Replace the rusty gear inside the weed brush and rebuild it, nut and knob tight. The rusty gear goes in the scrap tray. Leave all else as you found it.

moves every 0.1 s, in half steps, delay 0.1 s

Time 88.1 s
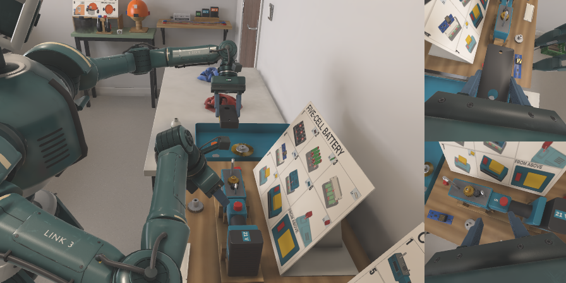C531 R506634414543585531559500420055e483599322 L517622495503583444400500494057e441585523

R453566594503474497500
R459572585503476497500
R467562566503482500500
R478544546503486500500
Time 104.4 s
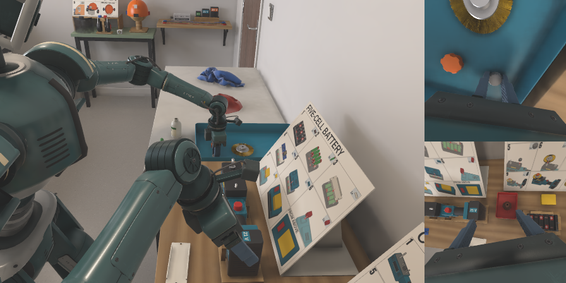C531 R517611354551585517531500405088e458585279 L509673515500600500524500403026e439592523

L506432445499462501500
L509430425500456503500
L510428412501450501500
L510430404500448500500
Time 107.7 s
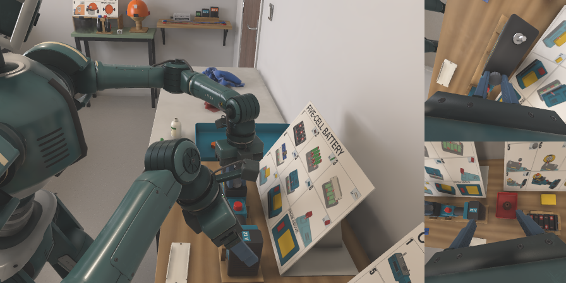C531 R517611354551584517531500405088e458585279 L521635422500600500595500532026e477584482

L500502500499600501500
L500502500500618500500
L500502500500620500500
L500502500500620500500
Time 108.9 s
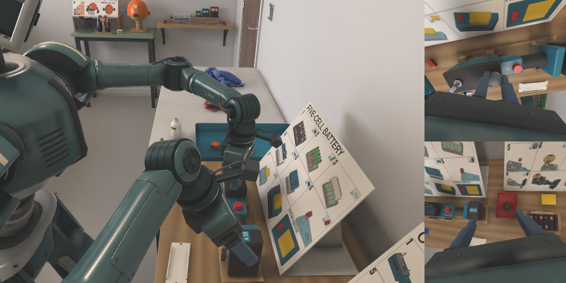C531 R517611354551584517531500405088e458585279 L521635422500600500445499416026e477582482

L500502503500620500500
L500502503500620500500
L500502503500620500500
L500502503500620500500
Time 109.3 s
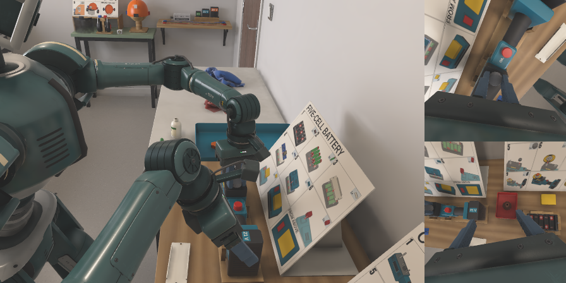C531 R517611354551584517531500405088e458585279 L521635422500600500401500490026e477581482

L500502503500620500500
L501502501500620500500
L501502501500620500500
L501502501500620500500
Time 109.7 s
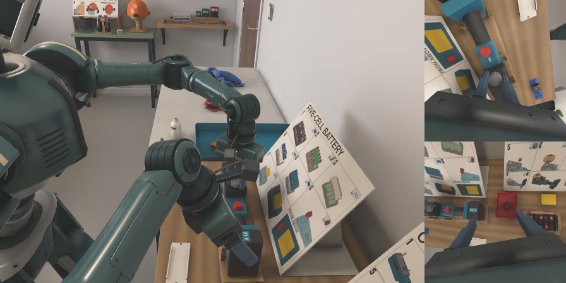C531 R517611354551584517531500405088e458585279 L521635422500600500430500571026e477581482

L500502503500620500500
L501502501500620500500
L501502501500620500500
L501502501500620500500
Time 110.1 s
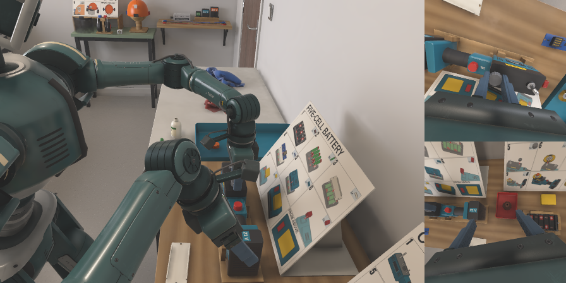C531 R517611354551584517531500405088e458585279 L521635422500600500511500599026e477580482

L501502501500612500500
L501502501500570500500
L500502500500526500500
hold
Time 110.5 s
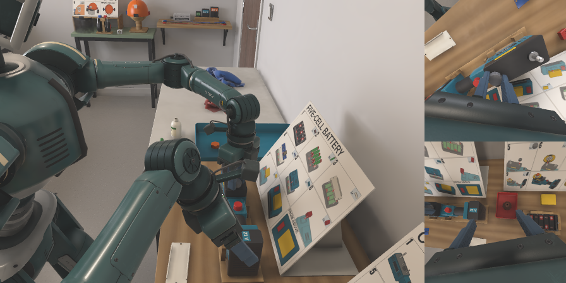C531 R517611354551584517531500405088e458585279 L521635422500600500569500573026e477580482

hold
L500502500500498500510
hold
L500502500
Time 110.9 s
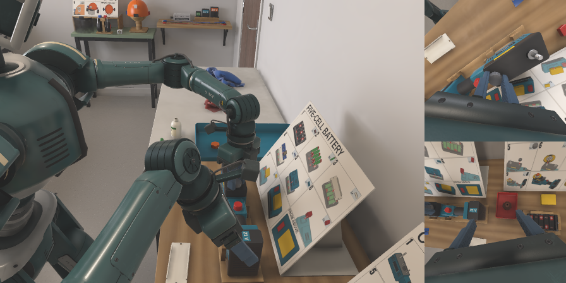C531 R517611354551584517531500405088e458585279 L521635422500600500569500572035e477580482

hold
L500500500500492500500
L500500500500450500500
L500500500500406500500
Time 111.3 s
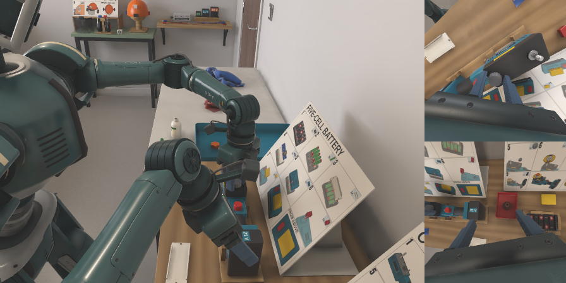C531 R517611354551584517531500405088e458585279 L521636422500600500564500577036e477580482

L500500500500386500500
L500500500500382500500
L500500500500380500500e500498500
L500500500500380500500
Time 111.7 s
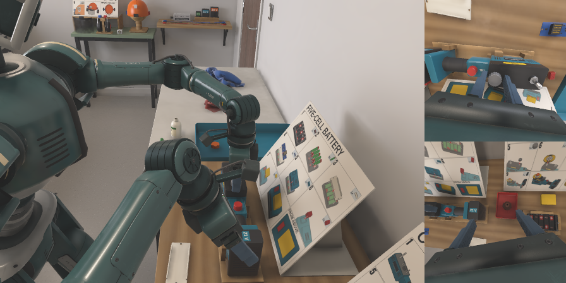C531 R517611354551584517531500405088e458585279 L521636422500600500486500599036e477581482

L500500500499380499500
L500500500500380500500
L500498500500380500500
L499500499500380500500
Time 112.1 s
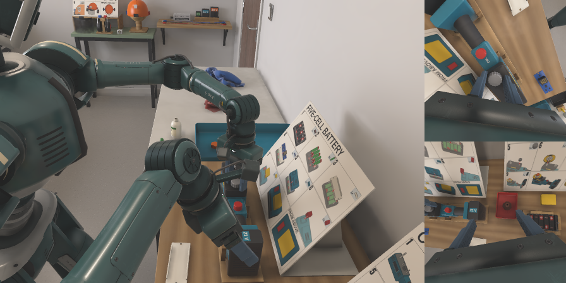C531 R517611354551584517531500405088e458585279 L521636422500600500414500551036e477581482

L500500500500380500500
L500500500500380500500
L500500500500380500500
L500500500500380500500
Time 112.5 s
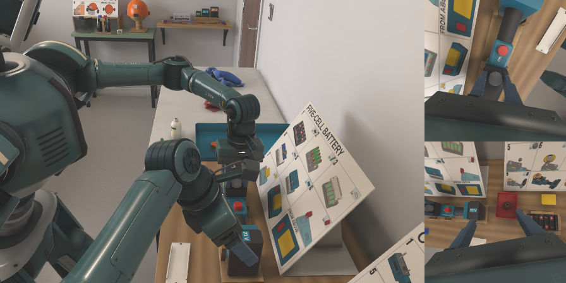C531 R517611354551584517531500405088e458585279 L521636422500600500406500465036e477582483

L500500500500382500500e501498499
L500500500500382500500
L500500500500380500500
L500500500500380500500
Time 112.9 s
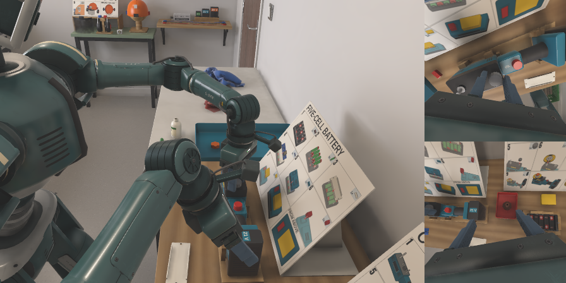C531 R517611354551584517531500405088e458585279 L521635422500600499468499405036e477582483

L500500500501380501500
L500500500501380501500
L500500500500380500500
L500500500500388500464
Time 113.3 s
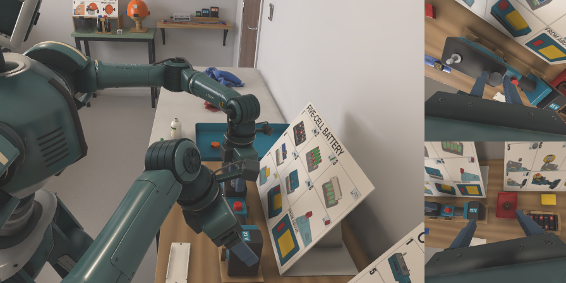C531 R517611354551584517531500405088e458585279 L521636422500600500554500416036e477583482

L500500500500430500500
L500500500500474500500
L500500500
L500500500500508500500
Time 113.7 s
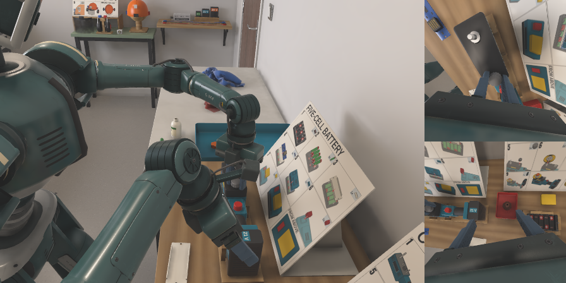C531 R517611354551584517531500405088e458585279 L521636422500600500584500446026e477584482

L500500500500550500500
L500500500500594500500
L500500500500616500500
L500500500500620500500
